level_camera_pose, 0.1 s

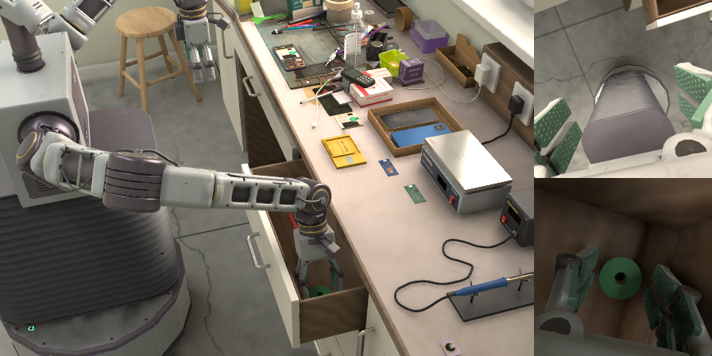R 72 1117 935, 9 94 -32, -97 1 -25, 65. L -203 783 1370, 0 100 0, 25 0 -97, 112. Camera 1171, -3 64 77, 100 5 0
R518779484509594468403501475065 L449696592500600500525500403112

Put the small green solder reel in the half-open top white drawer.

R518767484509594468403501475065
